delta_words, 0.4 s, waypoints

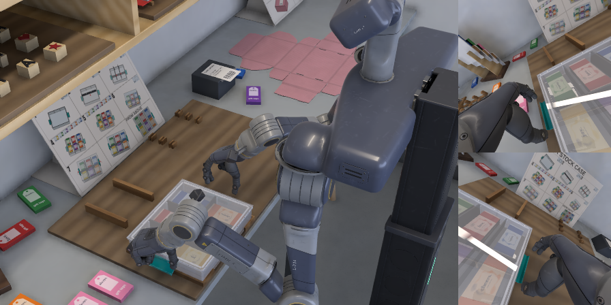R -19 1115 1280, -5 99 -10, -81 2 59, 69, tips 15 5 124, 24 89 125, 7 88 125, -10 41 66, -22 39 59. L -171 1118 1009, 6 99 10, 93 -2 -37, 69, tips 15 -5 125, 23 -89 126, 6 -89 125, -10 -41 66, -22 -39 59. Base. Camera 1188, 0 62 79, 100 0 0

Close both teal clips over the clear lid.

R right 12 up 6 away 17 tipnear 20 cw 4 tipleft 12 open 1t500500500i500500500m500500500r500500500l500500500 L left 13 up 7 near 25 tipaway 21 ccw 3 tipright 10 open 1t500500500i500500500m500500500r500500500l500500500 B500500500
